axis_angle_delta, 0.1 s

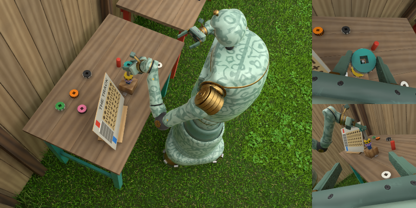R 309 -271 935, 55 83 -9, 82 -55 -13, 110. L 541 63 958, 72 -24 -65, -33 -94 -1, 54. Base. Camera 154 873 2171, 11 -47 -88, -92 -38 9

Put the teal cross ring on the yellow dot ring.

right position: 0.0 0.0 0.0
left position: 0.0 0.0 -1.6; rotation: -0.74 -0.51 -0.44 0.1; gripper: 4.1
base: 0.0 0.0 0.0
